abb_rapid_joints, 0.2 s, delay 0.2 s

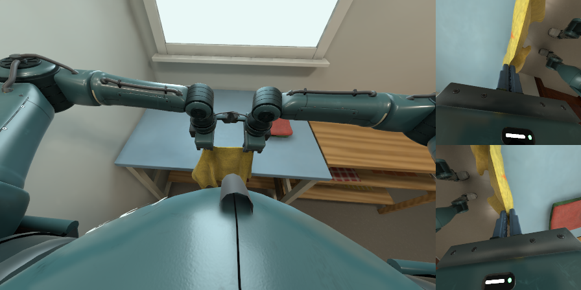R joints 85 31 -95 113 74 -80 -9, 418 -65 211, 17 6 -98, 98 4 17, 7. L joints 90 29 -100 114 76 -78 -1, 413 65 214, 18 -3 -98, -98 -4 -18, 2. Torso joints 495. Base. Head 5 52. Camera 104 7 616, 61 5 -79, 9 -100 0
T_ROB_R: MoveAbsJ [85.4,31.0,-95.2,113.3,73.9,-79.9,-8.7], vmax, fine, tool0;
T_ROB_R: g_MoveTo 7.0;
T_ROB_L: MoveAbsJ [90.4,29.4,-100.2,114.0,76.0,-78.1,-1.2], vmax, fine, tool0;
T_ROB_L: g_MoveTo 2.1;
Set_torso [495.2];
Set_base [0.0,0.0,0.0];
Set_head [5.1,51.9];

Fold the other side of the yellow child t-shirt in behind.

T_ROB_R: MoveAbsJ [86.6,29.2,-95.6,105.8,76.0,-78.1,-14.5], vmax, fine, tool0;
T_ROB_R: g_MoveTo 7.9;
T_ROB_L: MoveAbsJ [90.2,28.3,-99.3,106.6,77.6,-77.5,-7.5], vmax, fine, tool0;
T_ROB_L: g_MoveTo 0.0;
Set_torso [493.5];
Set_base [0.3,-0.2,0.0];
